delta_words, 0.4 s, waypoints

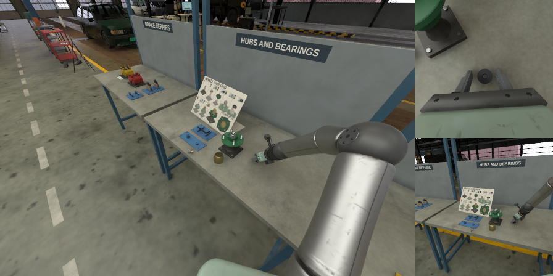R 292 681 591, -18 84 52, 94 0 33, 53. Camera 698, 0 66 75, 100 0 0

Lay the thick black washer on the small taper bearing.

R right 1 down 1 tipaway 0 close 40
